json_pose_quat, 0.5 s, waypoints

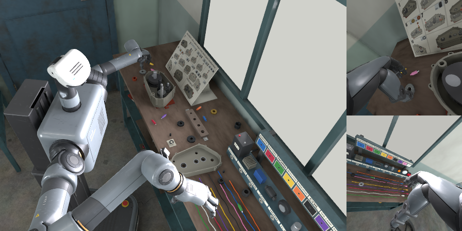R 517 -299 450, 0 0 -100, 100 0 0, 96, tips 17 -13 122, 29 106 123, 6 107 125, -18 107 121. L 190 788 96, 1 2 -100, -39 -92 -2, 49, tips 17 -13 124, 26 -79 125, 6 -79 125, -13 -40 66. Base. Camera 451 -707 1303, -2 66 -75, 99 9 5
{"right": {"position": [0.517, -0.299, 0.450], "rotation": [0.000, -0.707, -0.707, 0.000], "gripper": 0.096, "thumb": [0.017, -0.013, 0.122], "index": [0.029, 0.106, 0.123], "middle": [0.006, 0.107, 0.125], "ring": [-0.018, 0.107, 0.121]}, "left": {"position": [0.190, 0.788, 0.096], "rotation": [0.008, -0.980, 0.201, -0.003], "gripper": 0.049, "thumb": [0.017, -0.013, 0.124], "index": [0.026, -0.079, 0.125], "middle": [0.006, -0.079, 0.125], "ring": [-0.013, -0.040, 0.066]}, "base": [0.000, 0.000, 0.000]}

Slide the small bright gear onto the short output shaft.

{"right": {"position": [0.517, -0.300, 0.450]}, "left": {"position": [0.173, 0.813, 0.074], "rotation": [0.006, -0.995, 0.101, -0.004], "thumb": [0.017, -0.014, 0.124]}}
